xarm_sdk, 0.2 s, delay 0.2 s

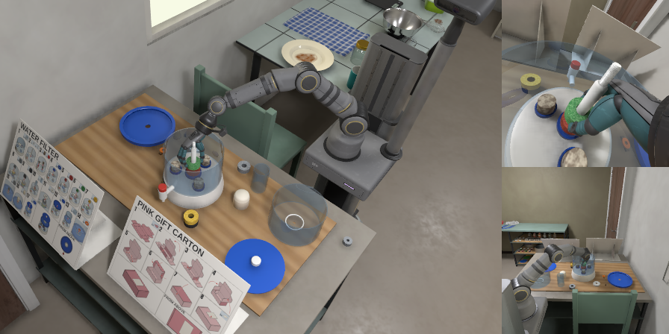R 543 -346 132, 17 29 -94, 87 -50 0, 44, tips 13 10 105, 20 66 105, 5 66 106. Base. Camera 1317 350 1317, -57 -34 -75, -61 78 11
arm.set_servo_cartesian([543.4, -345.7, 132.2, 179.9, -19.4, 60.0])
arm.set_gripper_position(463)
arm.move_thumb(13.0, 9.6, 104.7)
arm.move_index(20.1, 66.0, 105.5)
arm.move_middle(5.4, 66.3, 105.6)
base.move(0.0, 0.0, 0.0)

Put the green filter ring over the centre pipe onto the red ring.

arm.set_servo_cartesian([544.0, -345.2, 119.1, 179.9, -19.4, 60.1])
arm.set_gripper_position(304)
arm.move_thumb(13.8, 21.8, 103.6)
arm.move_index(19.1, 60.8, 104.4)
arm.move_middle(5.3, 60.3, 104.1)
base.move(0.1, 0.0, 0.0)
